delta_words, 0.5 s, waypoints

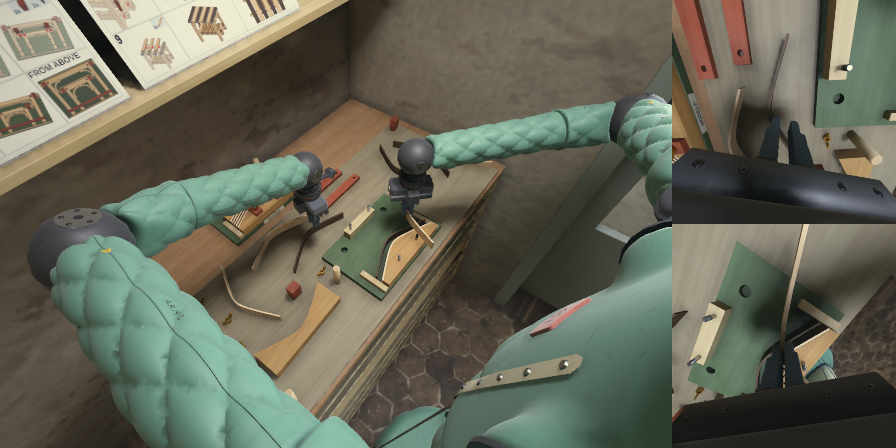R 164 793 637, 0 100 0, 100 0 7, 4. L -107 806 621, 0 100 0, 56 0 -83, 13. Base. Camera 914, -4 80 60, 100 5 0

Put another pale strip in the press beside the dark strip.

R left 55 up 5 near 30 cw 39 close 4 L left 30 down 38 away 8 ccw 21 B500500500
